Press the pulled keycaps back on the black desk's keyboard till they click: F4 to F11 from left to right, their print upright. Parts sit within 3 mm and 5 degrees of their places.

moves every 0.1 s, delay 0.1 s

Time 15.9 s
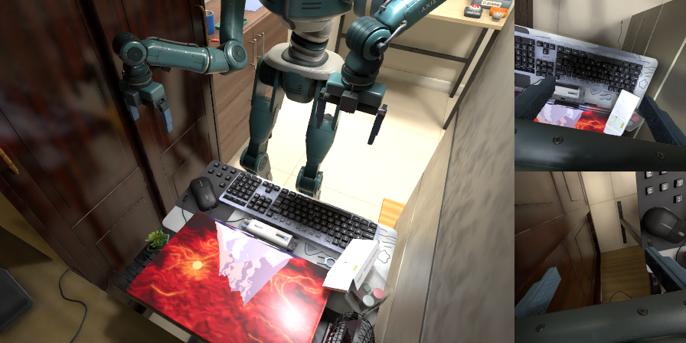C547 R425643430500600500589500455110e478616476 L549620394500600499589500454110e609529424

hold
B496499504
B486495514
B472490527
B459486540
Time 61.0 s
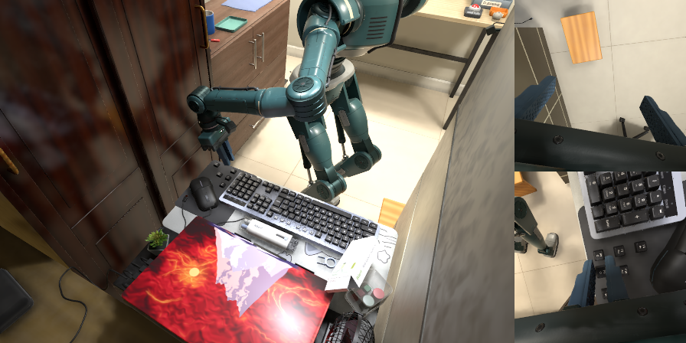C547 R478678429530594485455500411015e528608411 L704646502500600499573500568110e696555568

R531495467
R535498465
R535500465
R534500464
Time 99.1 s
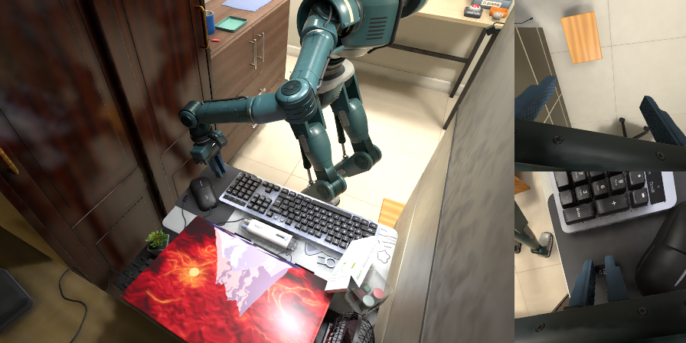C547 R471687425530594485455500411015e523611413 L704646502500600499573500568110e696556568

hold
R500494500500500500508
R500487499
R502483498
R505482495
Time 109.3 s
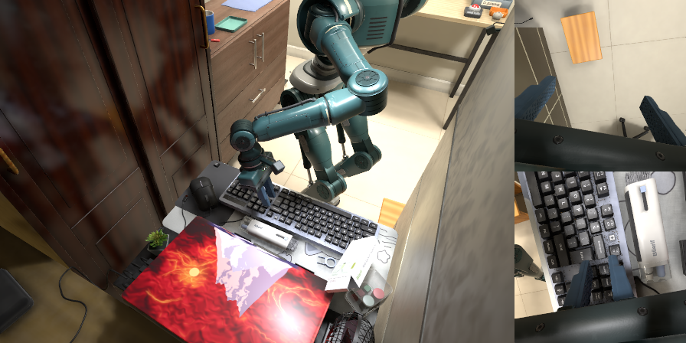C547 R506677392531594484455500411023e561603410 L704646502500600499573500568110e696556568

R467500537e468508498
R466500537
R467500537
R467500538
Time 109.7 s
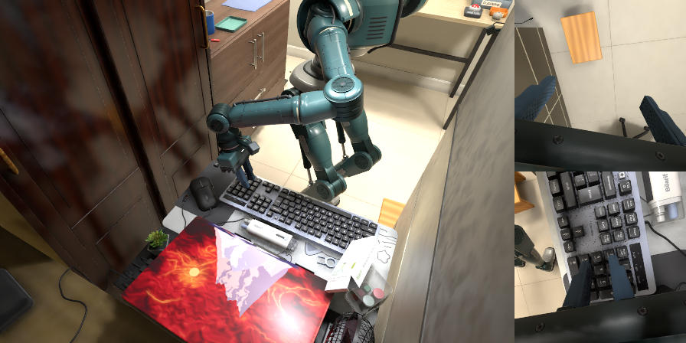C547 R491677408531594484455500411023e547607409 L704646502500600499573500568110e696555568

R468501538
R468502537
R469504535
R474508529
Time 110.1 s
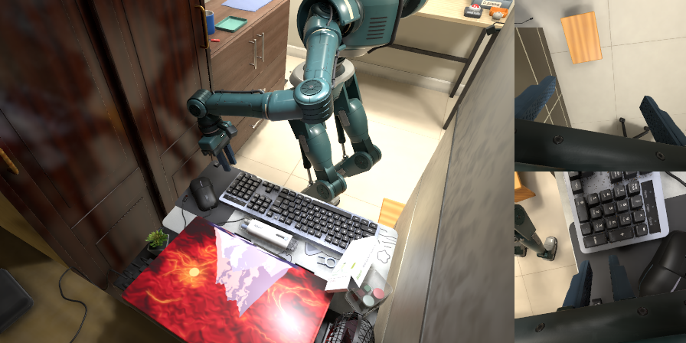C547 R477677425531594485455500411023e530609411 L704646502500600499573500568110e696555568

R481512522
R489513514
R494512507
R497508503
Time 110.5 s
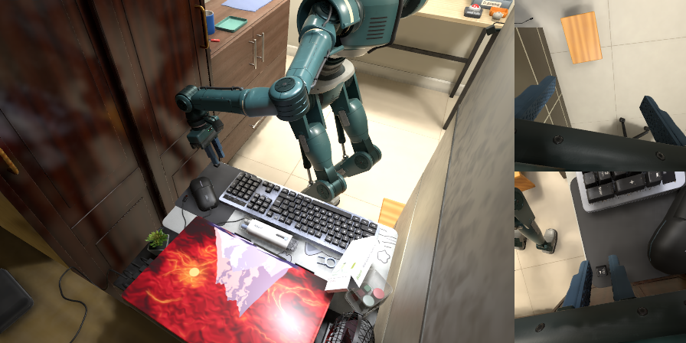C547 R468682435531594485455500411023e518610415 L704646502500600499573500568110e696555568

hold
hold
hold
R501505500
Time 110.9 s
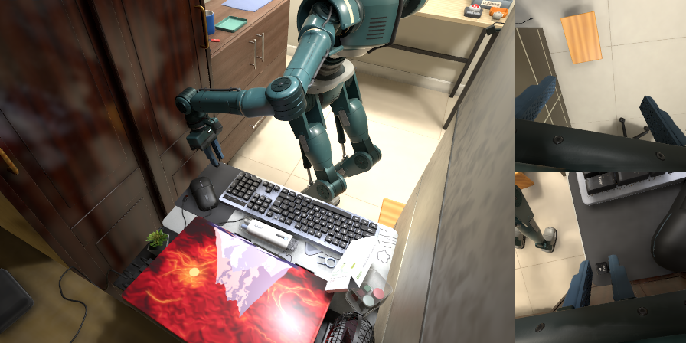C547 R467684435530594485455500411023e517610415 L704646502500600499573500568110e696555568

R502510500
R501509501
R500506501
hold
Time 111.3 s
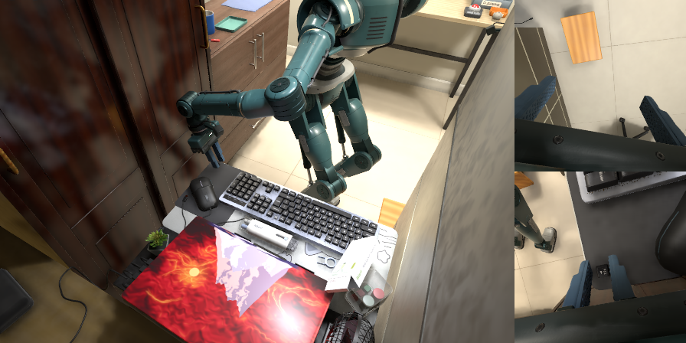C547 R468687436530594485455500411023e516611415 L704646502500600499573500568110e696555568

hold
R500500499500499500489
hold
R500500500500500500500
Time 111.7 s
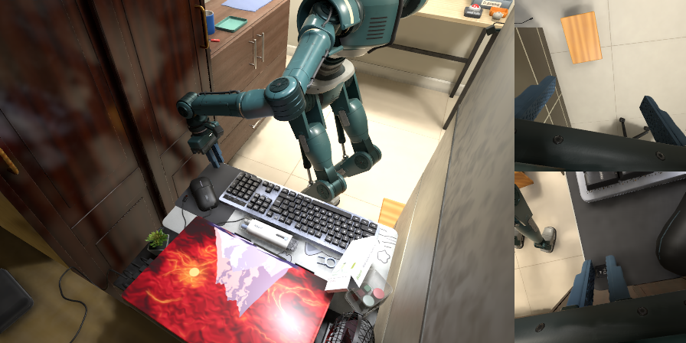C547 R468687436531594485455500410015e516611415 L704646502500600499573500568110e696555568

hold
hold
R500500500500500500497
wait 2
R500494500
R501487500
R502483498
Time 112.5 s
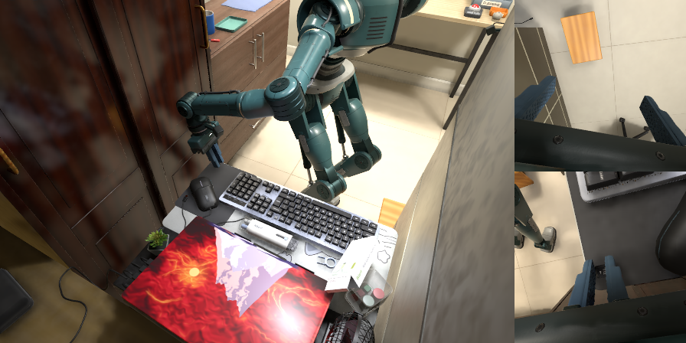C547 R468686436530594485455500411015e516611415 L704646502500600499573500568110e696555568

R505482494
R510483488
R515485482
R523490472
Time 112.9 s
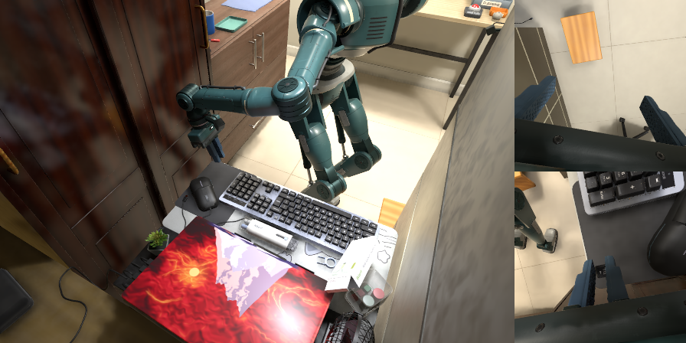C547 R469680434530594485455500411015e521610413 L704646502500600499573500568110e696555568

R530495463
R534499459
R534500459
R534500459
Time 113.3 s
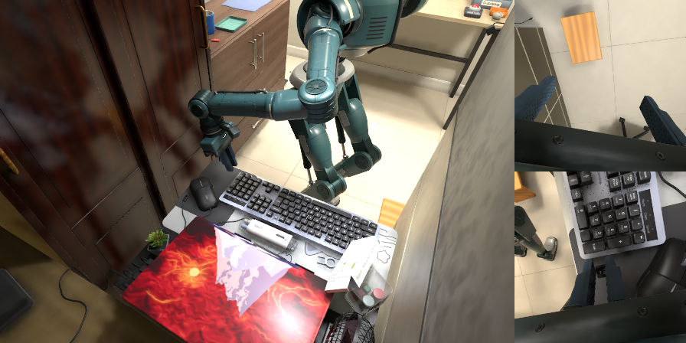C547 R482676419530594485455500411015e537608410 L704646502500600500573500568110e696555568

R534501459
R533500459
R534500459
R534501459500501500500
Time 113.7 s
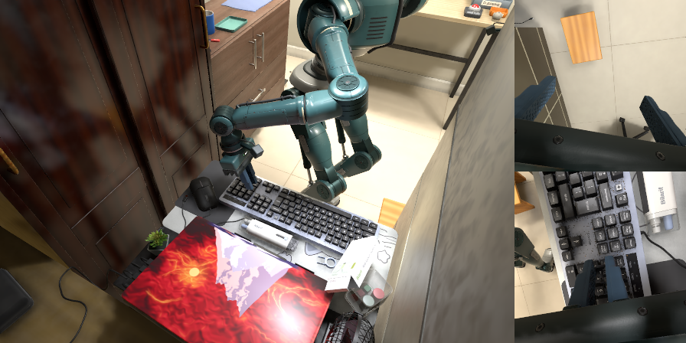C547 R497676401530594485455500411015e553605409 L704646502501600500573500568110e696555568

R532502461
R526504467
R518506477
R512507486
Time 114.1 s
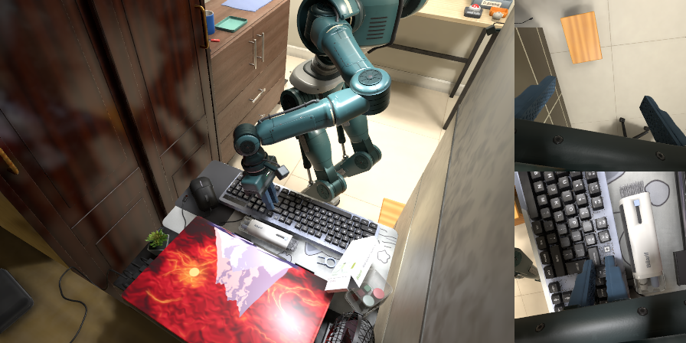C547 R511677385530594485454501411015e564602411 L704646502500600500573500568110e696555568

R507506493
hold
R500501499
hold
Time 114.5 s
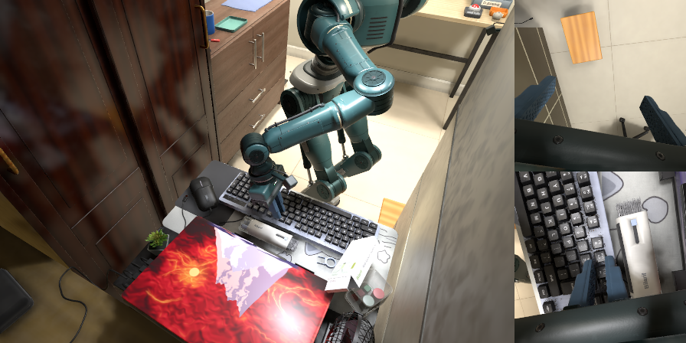C547 R515679381530594485454500411015e566603411 L704646502500600499573500568110e696555568

hold
R500503501500498500500
R500505501500497500500
R500506500
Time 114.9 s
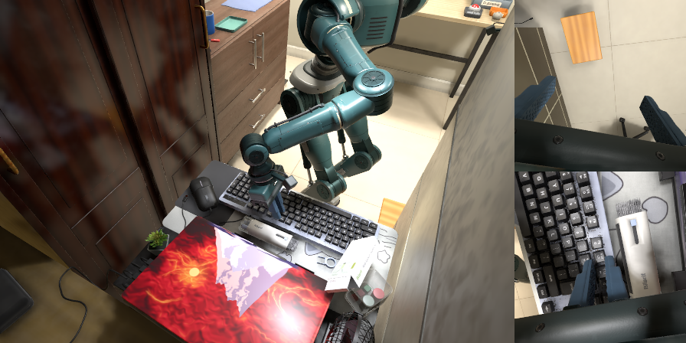C547 R515680381531594485455500411015e565604411 L704646502500600499573500568110e696555568

R500504500
R500502500
R500501500500500500507
hold
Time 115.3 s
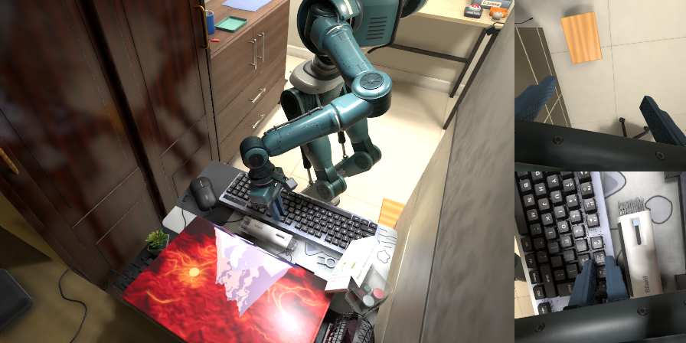C547 R515682381531594486457500410015e565605411 L704646502500600499573500568110e696555568

hold
hold
hold
R500496500500501500500
R499493500500503500500
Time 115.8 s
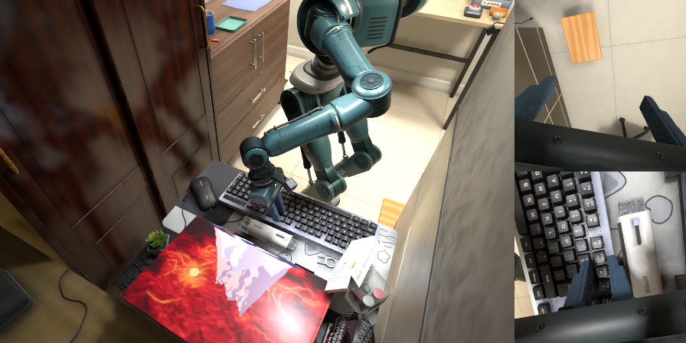C547 R515682381531594486457500410022e565605411 L704646502500600499573500568110e696555568

R500495500
hold
hold
hold
R500500500500500500479
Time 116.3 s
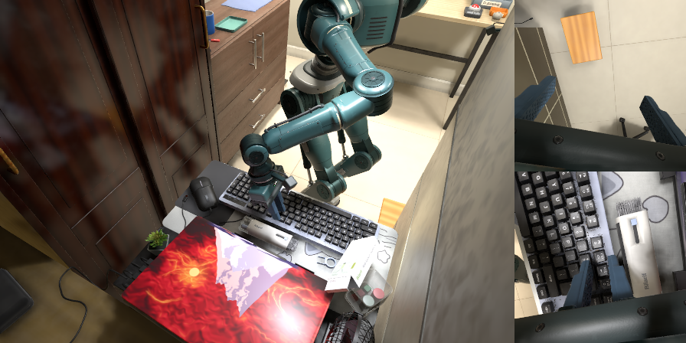C547 R515680381530594485454500411022e566604411 L704646502500600499573500568110e696555568

hold
hold
hold
hold
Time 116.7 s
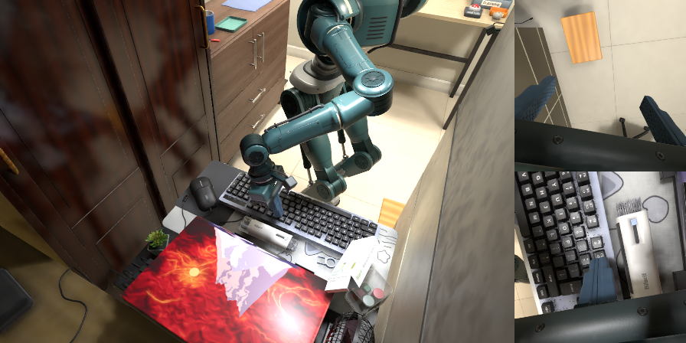C547 R515680381530594485454500411000e566604411 L704646502500600499573500568110e696555568

hold
R499501500
R498504501
R498507501
R499510501
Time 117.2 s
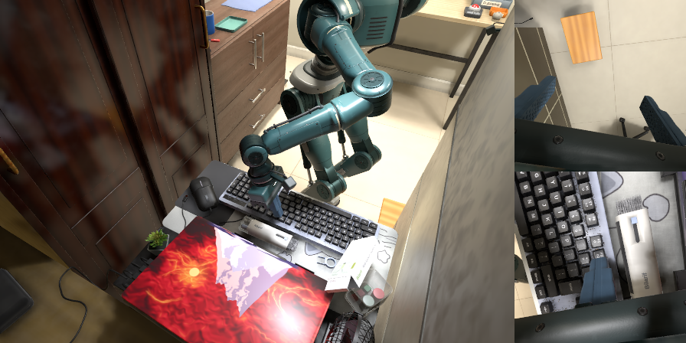C547 R514681381530594485454500411000e565604411 L704646502500600499573500568110e696555568

R500511500
R500514500
R501516500
hold
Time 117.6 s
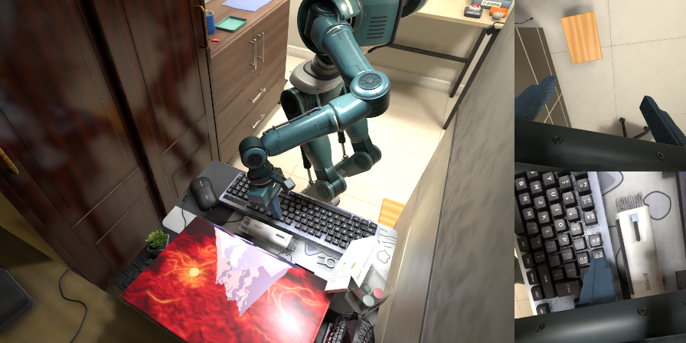C547 R514682381531594484454500411000e564605411 L704646503500600499573500568110e696555568

hold
R501502500
R501490501501500500540
R504478503500500500540
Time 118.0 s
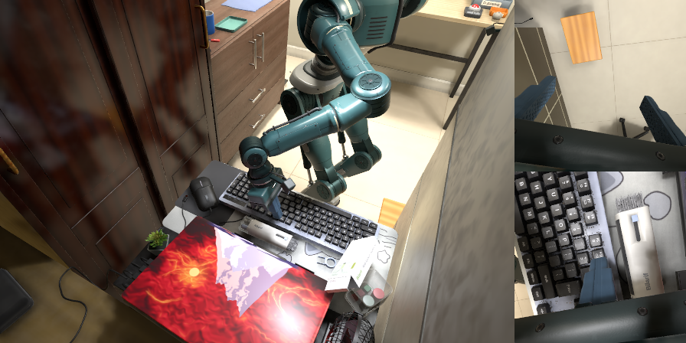C547 R514682381531594485454500411000e564605411 L704646502500600500573500568110e696556568

R511471506500500500540
R524478510500500500540
R536486514500500500540
R542490516500500500535
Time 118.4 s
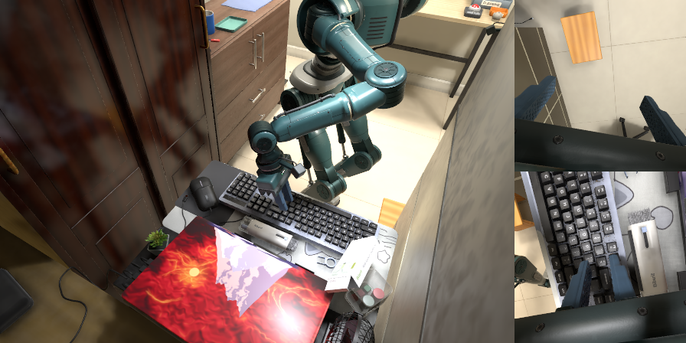C547 R521672384530594484454500411029e572600413 L704646502501600500573500568110e696555568

R542491518
R541494521
R540497524
R540498525
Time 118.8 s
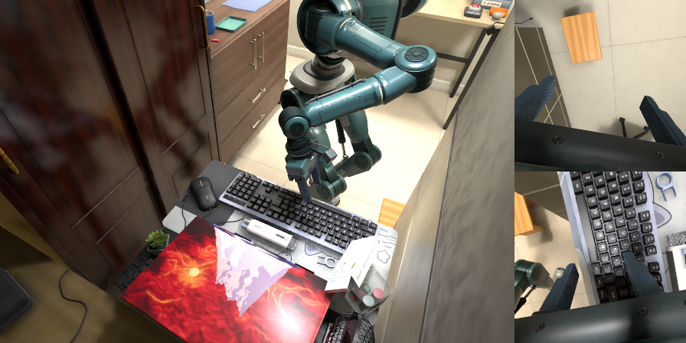C547 R537669392530594484454500411060e589595422 L704646502501600500573500568110e696555568

R538499525
R530499521
R521499514
R511500507
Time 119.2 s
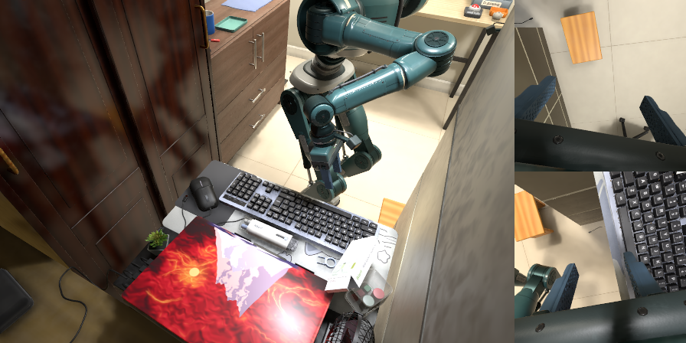C547 R554668403530594484454500411060e603592434 L704646502500600500573500568110e696555568

R504500502
hold
hold
hold
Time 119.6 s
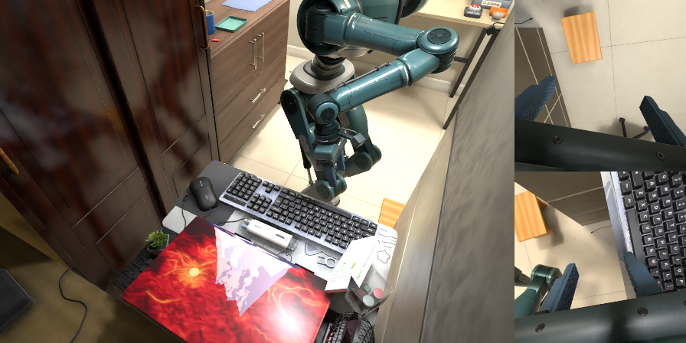C547 R556668404530594484454500411060e606591437 L704646502500600500573500568110e696555568

hold
hold
hold
hold
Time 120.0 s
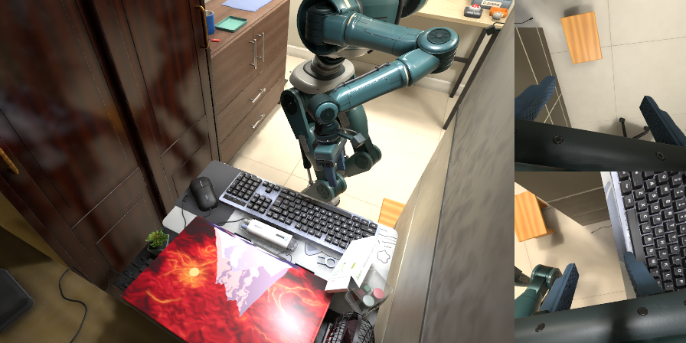C547 R556668404530594484454500411060e605591437 L704646502500600499573500568110e696555568

hold
hold
hold
hold
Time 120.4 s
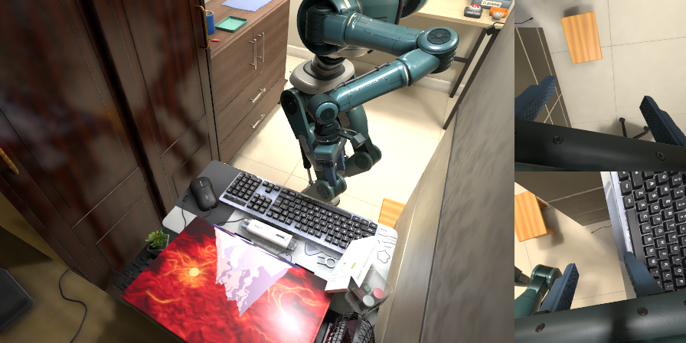C547 R556668404531594484454500411060e605591437 L704646502500600499573500568110e696555568

done
